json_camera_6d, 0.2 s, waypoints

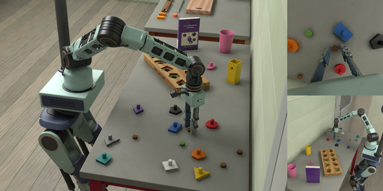R 198 128 1754, 0 86 52, -43 -47 77, 38. Base. Camera 1949, 1 -86 -52
{"arm": {"position": [0.198, 0.128, 1.754], "rotation": [-0.904, 0.217, -0.369, -0.428, -0.468, 0.773], "gripper": 0.038}, "base": [0.000, 0.000, 0.000]}

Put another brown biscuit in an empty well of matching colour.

{"arm": {"position": [0.198, 0.127, 1.754], "rotation": [-0.899, 0.221, -0.379, -0.439, -0.469, 0.766], "gripper": 0.018}, "base": [0.001, 0.000, 0.001]}
